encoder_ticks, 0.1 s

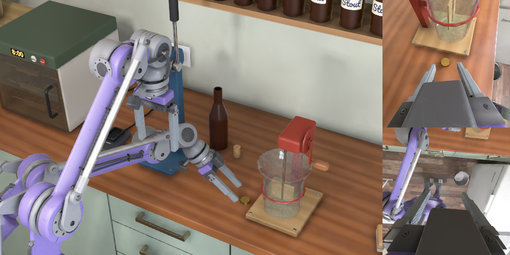R joints 4 6 39 1 83 -4, 362 -201 407, 0 0 -100, 0 -100 0, 80. L joints -23 53 91 31 58 -58, 660 -241 41, 22 -61 -76, -94 -35 1, 55. Torso joints 293. Camera -552 -908 1264, 67 45 -58, 53 -84 -4
2094,2121,2492,2054,2987,2001,80,1783,2650,3085,2397,2705,1391,55,293

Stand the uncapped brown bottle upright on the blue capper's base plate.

2094,2120,2492,2054,2987,2001,80,1781,2662,3082,2397,2703,1388,55,293
